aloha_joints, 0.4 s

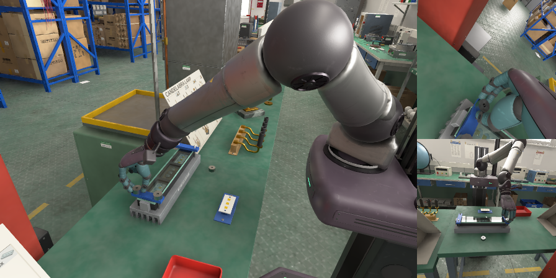R joints -55 62 -55 104 -68 -31 105, 589 134 915, 0 0 -100, 99 11 0, 20, tips 15 29 125, 24 63 126, 7 64 126, -10 41 66, -21 39 59. Torso joints 752. Base. Camera 258 587 1376, 24 -84 -49, -95 -30 4
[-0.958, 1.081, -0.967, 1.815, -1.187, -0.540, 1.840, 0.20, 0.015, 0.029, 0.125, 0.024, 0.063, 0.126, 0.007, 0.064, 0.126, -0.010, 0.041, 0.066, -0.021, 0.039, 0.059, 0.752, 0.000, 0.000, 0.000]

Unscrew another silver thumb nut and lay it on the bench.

[-0.765, 1.120, -0.967, 1.701, -1.257, -1.016, 1.278, 0.02, 0.017, 0.047, 0.119, 0.022, 0.053, 0.123, 0.006, 0.055, 0.122, -0.010, 0.041, 0.062, -0.020, 0.039, 0.056, 0.752, 0.000, 0.000, 0.000]
